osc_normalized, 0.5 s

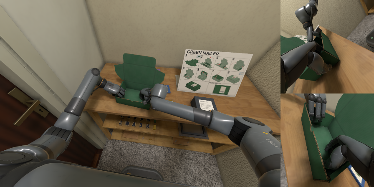R 560 41 20, 1 2 -100, 78 62 2, 38, tips 17 20 123, 26 74 125, 6 75 124, -15 75 121. L 558 225 31, 18 -20 -96, 12 98 -18, 15, tips 17 -32 122, 25 -63 124, 6 -63 124, -14 -63 120. Base. Head 8 50. Camera 123 10 616, 64 9 -77, 14 -99 0

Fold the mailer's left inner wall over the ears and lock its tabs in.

[0.000, 0.000, 0.000, 0.000, 0.000, 0.000, 0.23, 0.000, -0.009, 0.001, 0.000, 0.010, 0.001, 0.000, 0.000, 0.000, 0.000, 0.000, 0.000, 0.000, -0.007, 0.001, 0.000, 0.000, 0.000, 1.00, 0.005, -0.044, -0.019, -0.002, 0.025, -0.011, 0.000, 0.022, -0.005, 0.002, 0.019, -0.005, 0.000, 0.000, 0.001, 0.000, 0.000]
